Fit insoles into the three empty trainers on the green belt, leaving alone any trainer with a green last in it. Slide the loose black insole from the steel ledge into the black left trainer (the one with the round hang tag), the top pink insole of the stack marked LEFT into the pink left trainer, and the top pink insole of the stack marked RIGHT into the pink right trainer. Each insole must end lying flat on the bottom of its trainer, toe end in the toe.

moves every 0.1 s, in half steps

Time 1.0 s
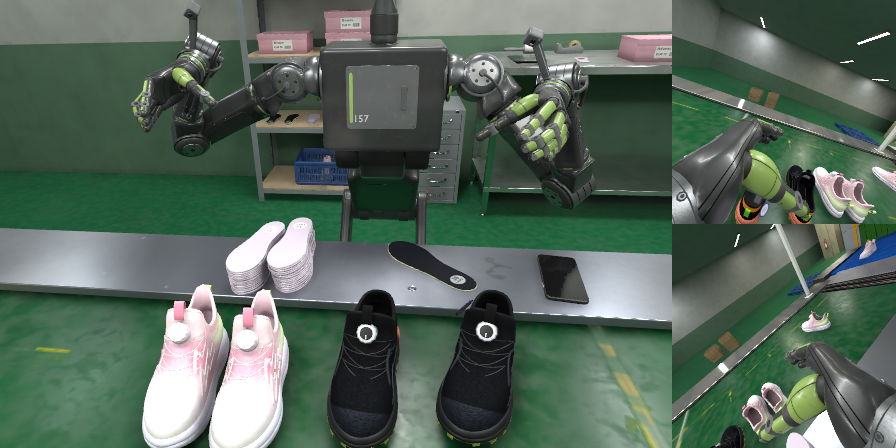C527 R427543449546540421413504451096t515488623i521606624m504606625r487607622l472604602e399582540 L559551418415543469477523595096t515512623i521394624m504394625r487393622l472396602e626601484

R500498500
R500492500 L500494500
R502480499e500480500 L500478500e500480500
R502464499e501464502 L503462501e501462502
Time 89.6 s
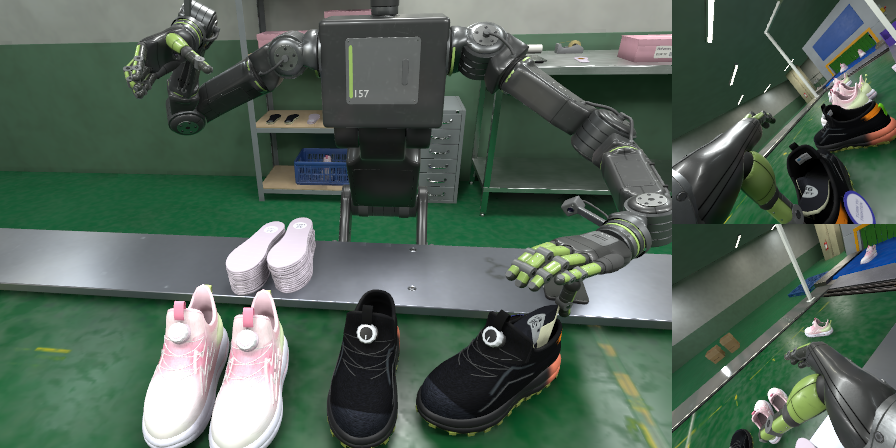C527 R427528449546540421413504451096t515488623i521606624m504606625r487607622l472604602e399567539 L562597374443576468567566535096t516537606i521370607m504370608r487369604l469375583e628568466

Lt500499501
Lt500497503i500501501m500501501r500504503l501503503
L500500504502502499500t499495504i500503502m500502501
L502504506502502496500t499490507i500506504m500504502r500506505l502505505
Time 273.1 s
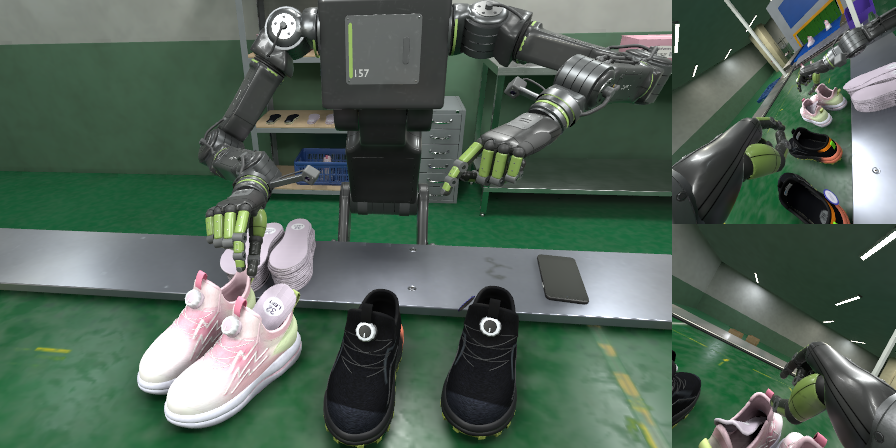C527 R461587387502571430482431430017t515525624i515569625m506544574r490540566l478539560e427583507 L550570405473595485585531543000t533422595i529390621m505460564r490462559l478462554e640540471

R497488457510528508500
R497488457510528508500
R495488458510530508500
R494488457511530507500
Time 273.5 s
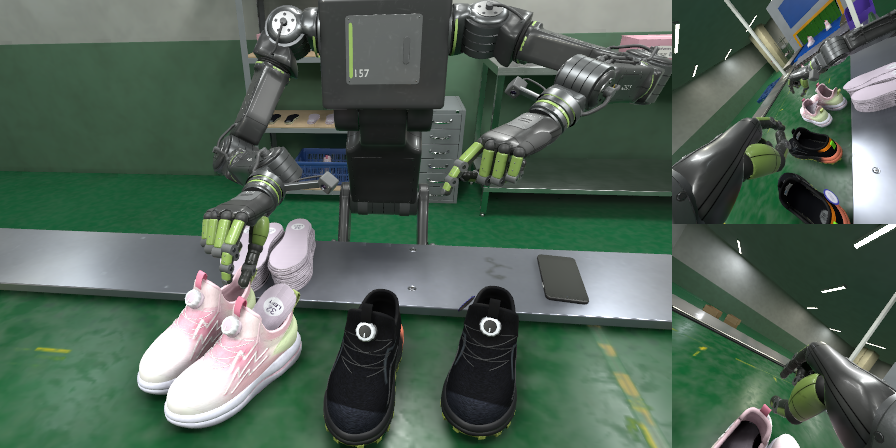C527 R459585378483576437470435430017t515524624i515569625m506544574r490540566l478539560e438583494 L550570405473595485585531543000t533422595i529390621m505460564r490462559l478462554e640540471

R494488457511528507500
R494488457510528508500e549472436
R497492473507518507500
R497494492502508503500
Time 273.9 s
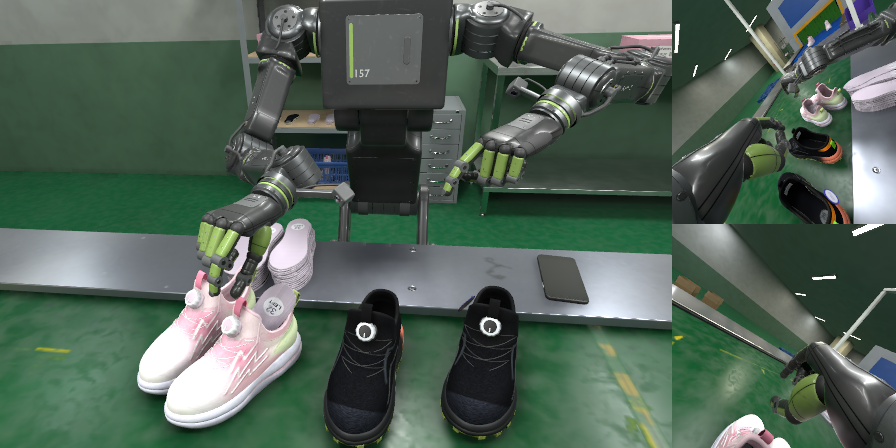C527 R458584370470579446462438431017t515524624i515569625m506544574r490540566l478539560e448579482 L550570405473595485585531543000t533422595i529390621m505460564r490462559l478462554e640540471

hold
hold
hold
hold
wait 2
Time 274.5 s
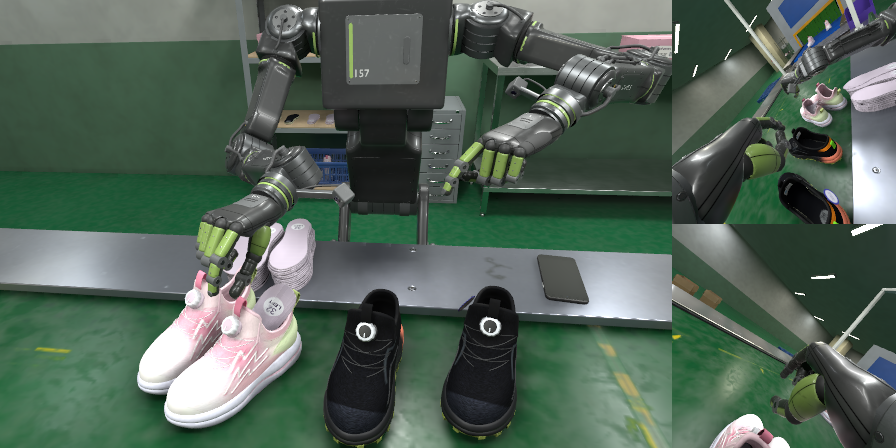C527 R458584370470579446462438431017t515524624i515569625m506544574r490540566l478539560e448579482 L550570405473595485585531543000t533422595i529390621m505460564r490462559l478462554e640540471

hold
Rt500499501i499502500
Rt500488502i499516500m500501505r500500503
Rt498470500i500532497m498520531r499504520l501498509
Rt498452490i501549486m496558540r496536546l498514537
Rt499455484i503544482m496581525r496575540l493555543
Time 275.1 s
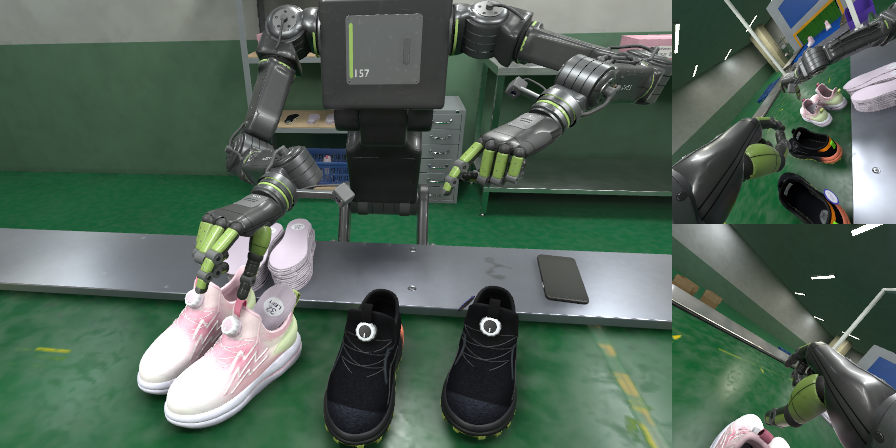C527 R458584370470579446462438431070t513496625i515601622m504562605r489545590l479537573e448579482 L550570405473595485585531543000t533422595i529390621m505460564r490462559l478462554e640540471

Rt501469483i503528486m499564505r498584516l489584515
Rt501485488i505513492m502531494r501557493l491571488
Rt502494494i504504497m502512495l498533482
Rr501507496l501509491
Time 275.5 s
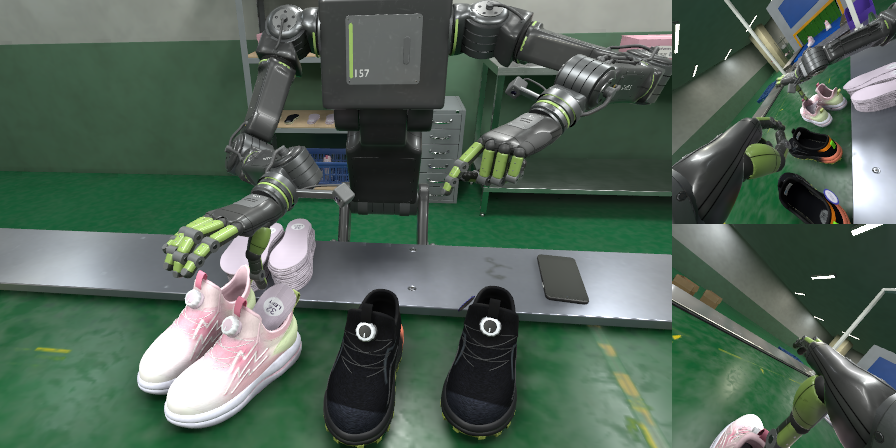C527 R458584370470579446462438431096t514464607i520629607m504626610r487627606l468621588e448579482 L550570405473595485585531543000t533422595i529390621m505460564r490462559l478462554e640540471

R498502504t501499499l501504496
R496514505r500502499l500503496
R495524503
R495528503
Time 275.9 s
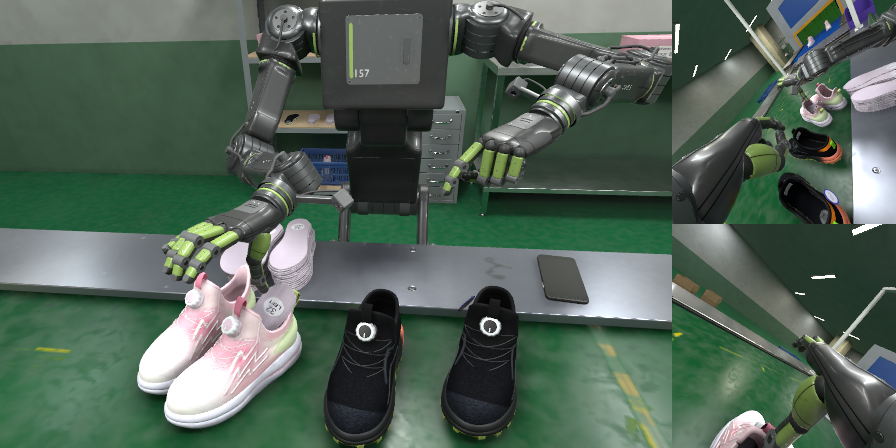C527 R458587371470579446462438431096t515464606i521630607m504630608r488630605l469624584e448579483 L550570405473595485585531543000t533422595i529390621m505460564r490462559l478462554e640540471

R498528504
R496530505
R496524505l500500501
R497512502
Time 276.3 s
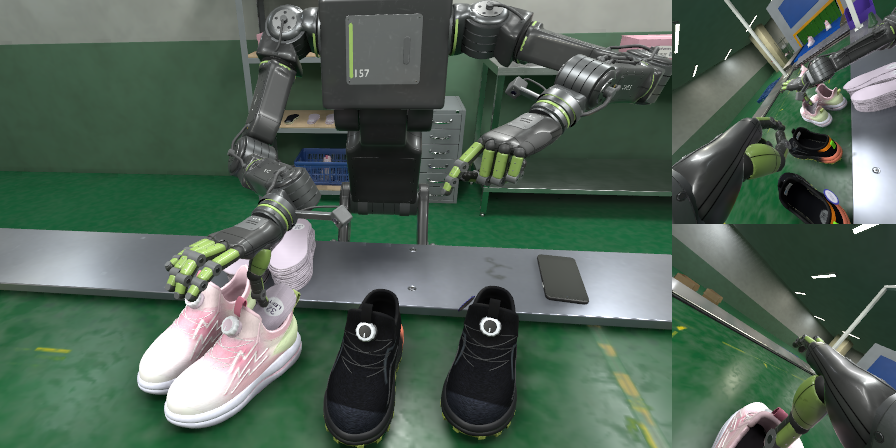C527 R457593371470579446462438431096t515464606i521630607m504630608r488631605l469625583e449581484 L550570405473595485585531543000t533422595i529390621m505460564r490462559l478462554e640540471

Rl500501500
hold
R499500503
R499502503
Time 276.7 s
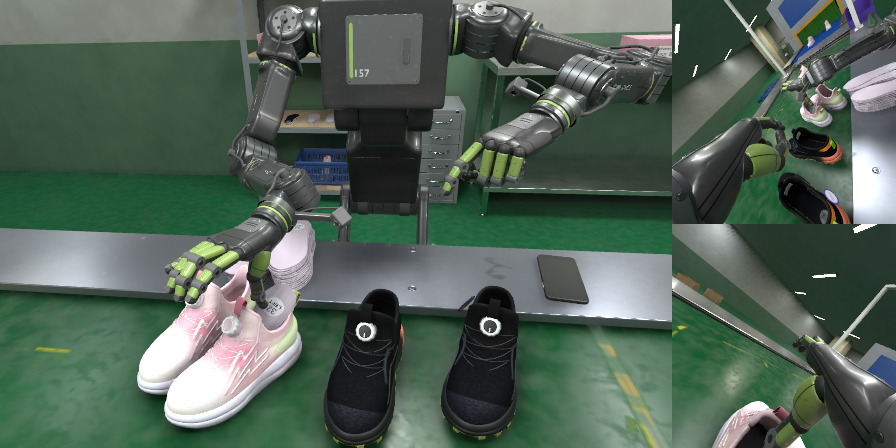C527 R457594371470579446462438431096t515464606i521630607m504630608r488631605l469624584e449581484 L550570405473595485585531543000t533422595i529390621m505460564r490462559l478462554e640540471

R499506503
R499510503
R499514503
R498516504
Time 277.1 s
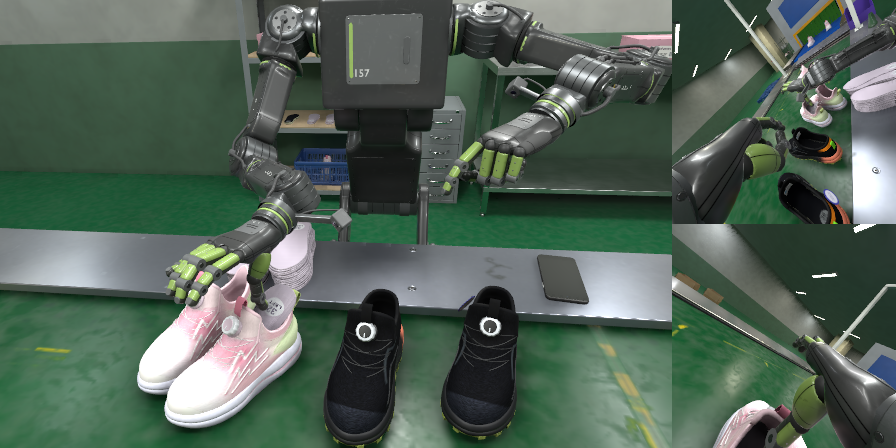C527 R457595371470579446461439431096t514464606i521630607m504630608r488631605l470624585e449581484 L550570405473595485585531543000t533422595i529390621m505460564r490462559l478462554e640540471

R498516504
R499518503
R500518504
R500518504t503498499
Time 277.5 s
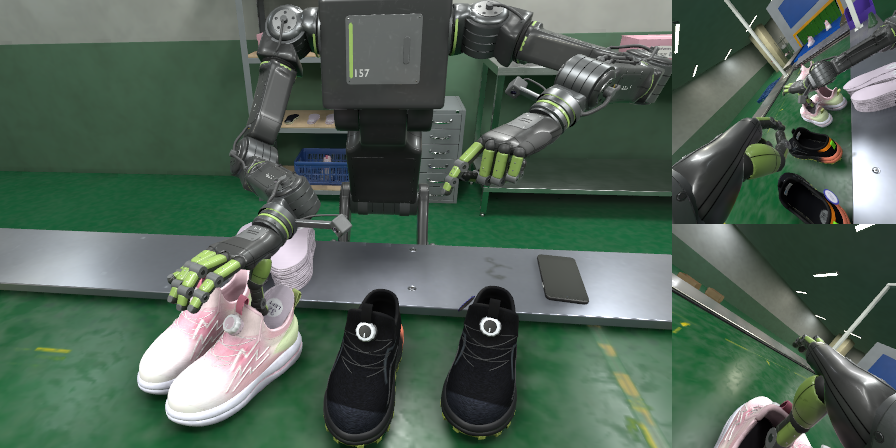C527 R457598371470579447461439431096t515465607i521630607m504630608r488631605l470624585e450582485 L550570405473595485585531543000t533422595i529390621m505460564r490462559l478462554e640540471

R498514504498500501500
R498512504
R498508504
R498508504t498499499
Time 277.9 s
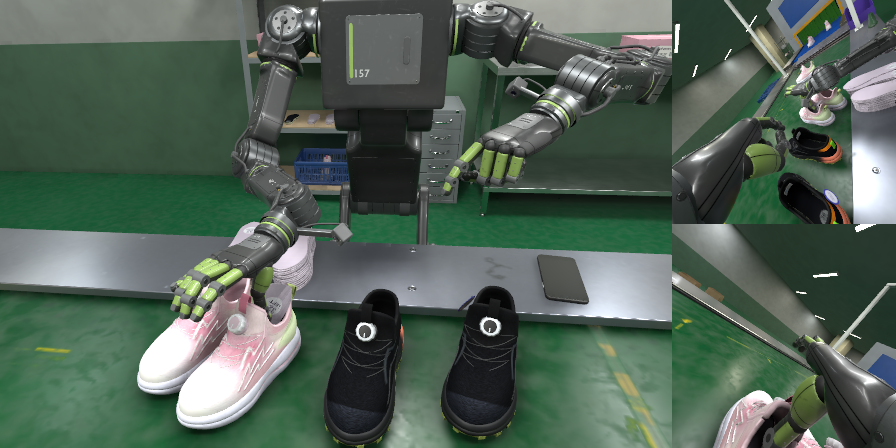C527 R457601371470579446462439431096t517463606i521630607m504630608r488631605l470624585e450582486 L550570405473595485585531543000t533422595i529390621m505460564r490462559l478462554e640540471

R498508504
R498510501t497499499
R498510501
R497506502t497499500
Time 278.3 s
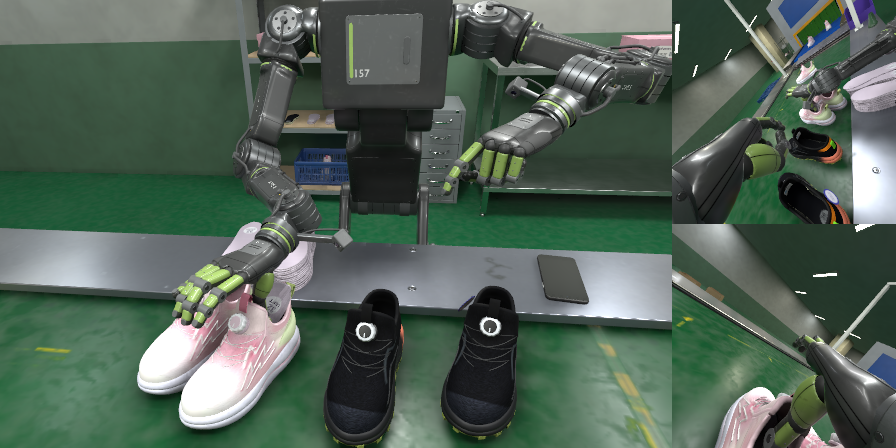C527 R457603371470579446462438431096t515463606i521630607m504630608r488631605l469624584e451583486 L550570405473595485585531543000t533422595i529390621m505460564r490462559l478462554e640540471

R498502504t496500500
Rt498500499
Rt500500499
Rt499500499
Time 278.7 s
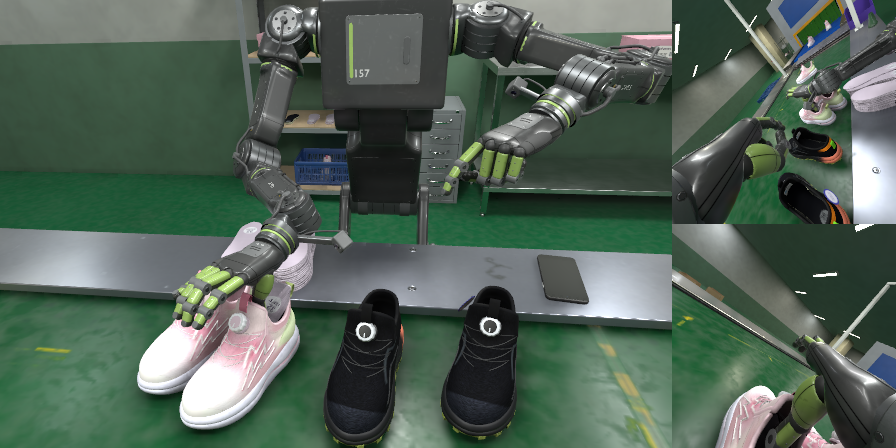C527 R457604371470579446462438431096t514464606i521630607m504630608r488631605l469624584e451583486 L550570405473595485585531543000t533422595i529390621m505460564r490462559l478462554e640540471

Rt499499499
Rt500499500
R499478503t501500500
R500456504
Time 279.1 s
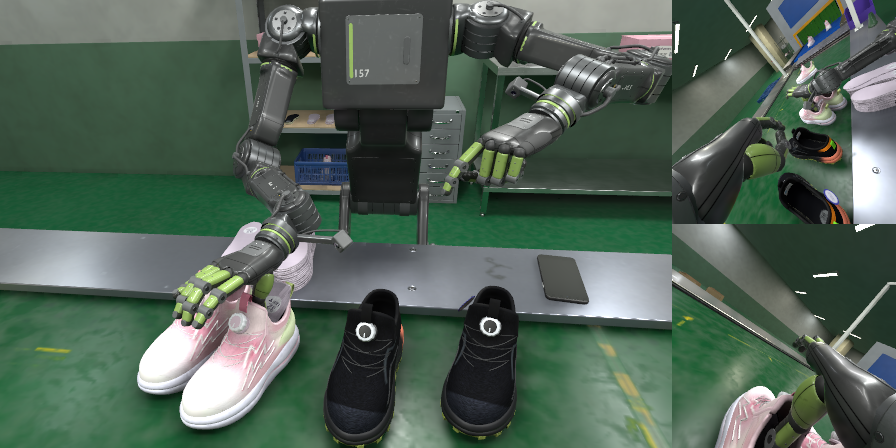C527 R457604371470579446462438431096t514463606i521630607m504630608r488631605l469624584e451583486 L550570405473595485585531543000t533422595i529390621m505460564r490462559l478462554e640540471

R502442506e487488491
R502444506
R501454509503500498500
R501468513507500496500
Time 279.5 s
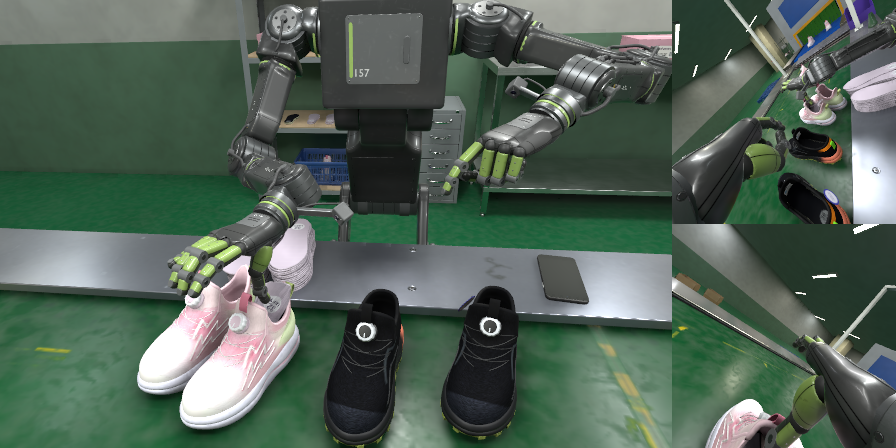C527 R458592372470579447461439431096t515463606i521630607m504630608r488631605l469624584e448581485 L550570405473595485585531543000t533422595i529390621m505460564r490462559l478462554e640540471

R502474515507500496500
R502476515507500496500
R503484517508498495500
R506496520512496493500
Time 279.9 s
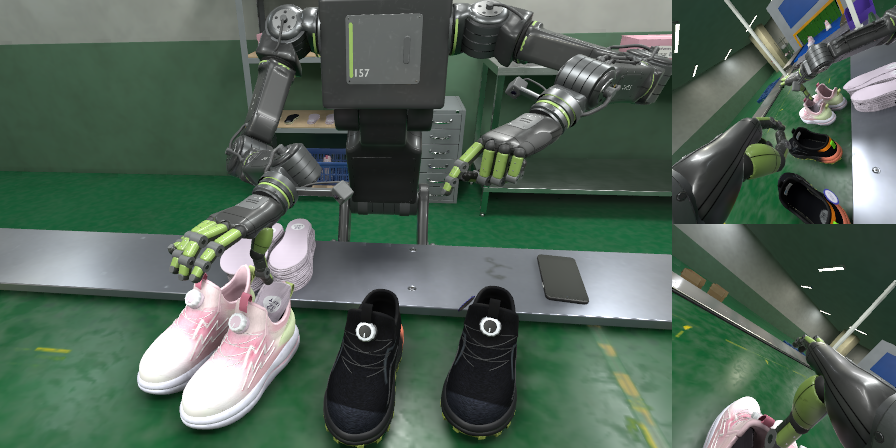C527 R459587376474583451460445427096t515463606i521630607m504630608r488631605l469624584e447580484 L550570405473595485585531543000t533422595i529390621m505460564r490462559l478462554e640540471

R507504519513494494500
R507504519511494495500
R504502514508496495500
hold
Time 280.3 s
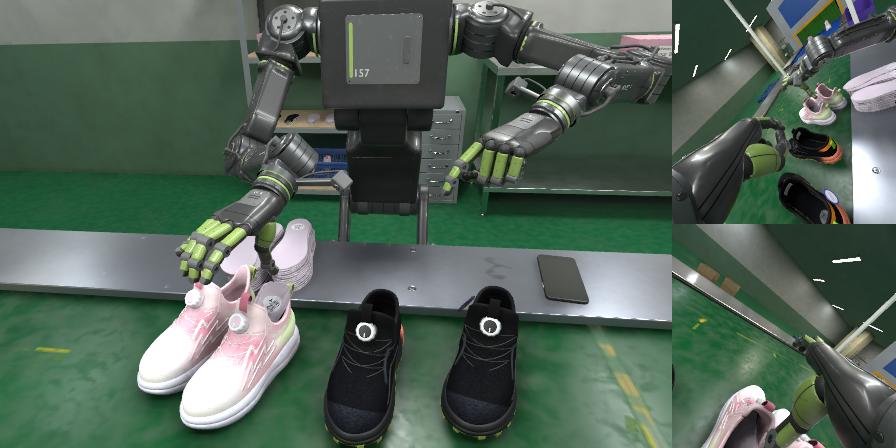C527 R461589379479588458461453421096t515463606i521630607m504630608r488631605l469624584e446581485 L550570405473595485585531543000t533422595i529390621m505460564r490462559l478462554e640540471

R499498503
hold
hold
R497510502
R493526500
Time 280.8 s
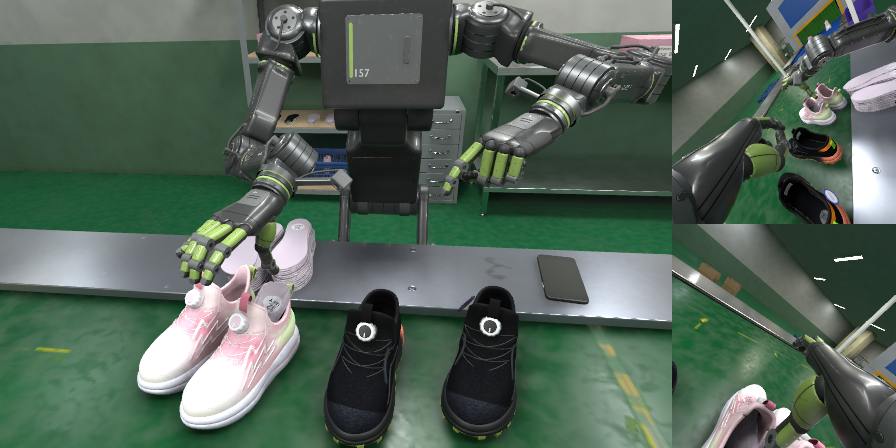C527 R461589379479588458461453421096t515463606i521630607m504630608r488631605l469624584e446581486 L550570405473595485585531543000t533422595i529390621m505460564r490462559l478462554e640540471

R493522500
R497508502
hold
hold
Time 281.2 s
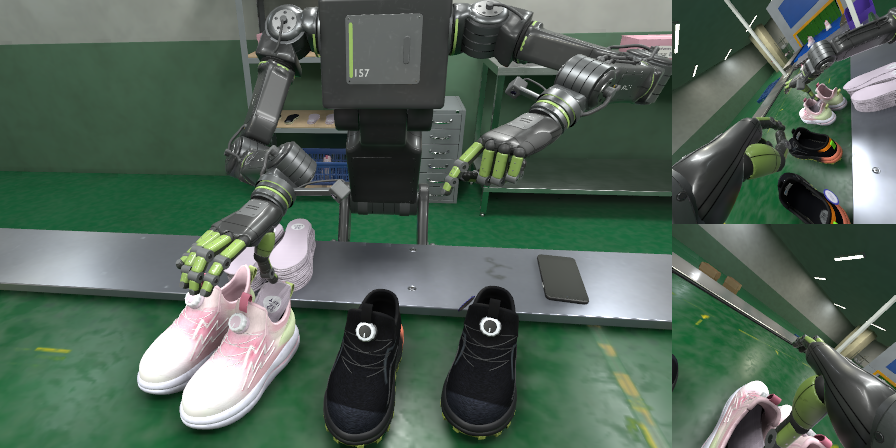C527 R460593379479588458461453421096t515463606i521630607m504630608r488631605l469624584e446582487 L550570405473595485585531543000t533422595i529390621m505460564r490462559l478462554e640540471

hold
hold
hold
R498496501
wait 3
R498500504
R498504504
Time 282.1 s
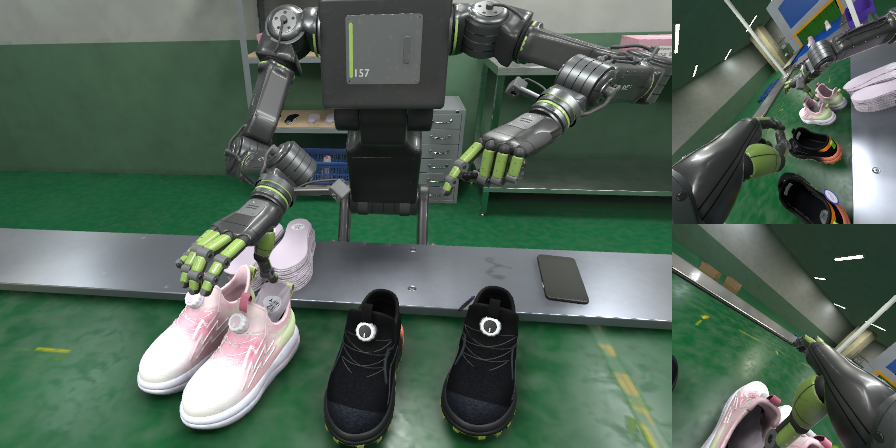C527 R460593379479588458461453421096t515463606i521630607m504630608r488631605l469624584e446582486 L550570405473595485585531543000t533422595i529390621m505460564r490462559l478462554e640540471

R498508501
R498510501
R499510503
R499508503
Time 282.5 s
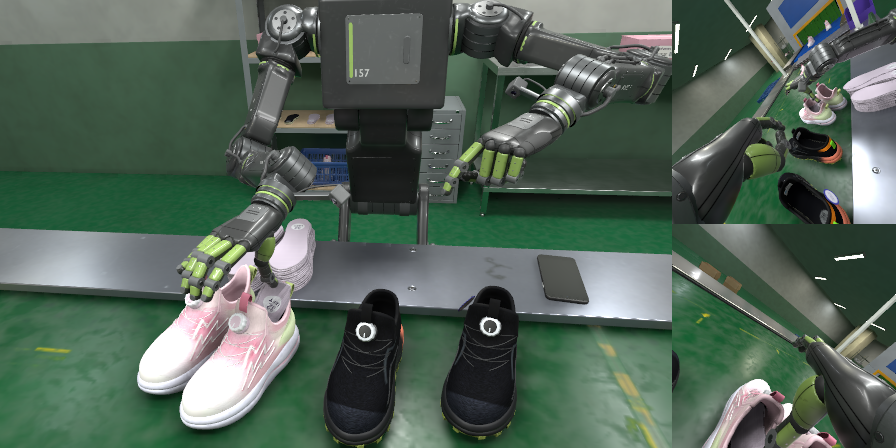C527 R460595379479588458461453421096t515463606i521630607m504630608r488631605l469624584e447582487 L550570405473595485585531543000t533422595i529390621m505460564r490462559l478462554e640540471

R498508501
R498508501
R498508501
R499508503
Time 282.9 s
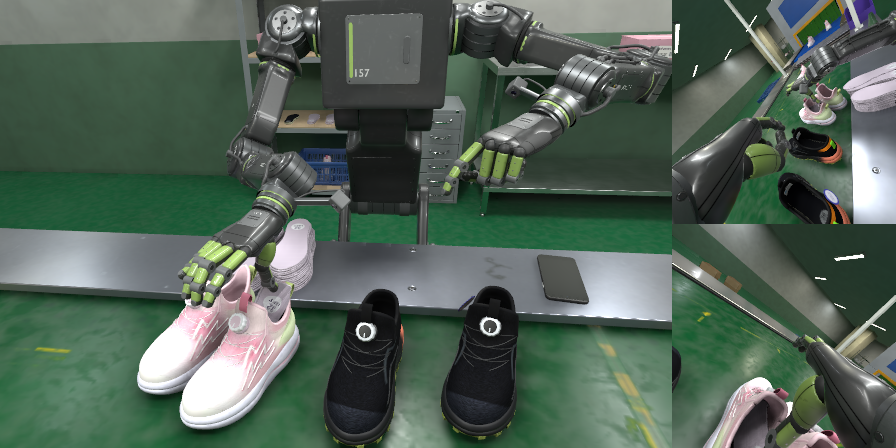C527 R460597379479588458461453421096t515463606i521630607m504630608r488631605l469624584e447583487 L550570405473595485585531543000t533422595i529390621m505460564r490462559l478462554e640540471

R499508503
R500508500
R500508500
R498508501
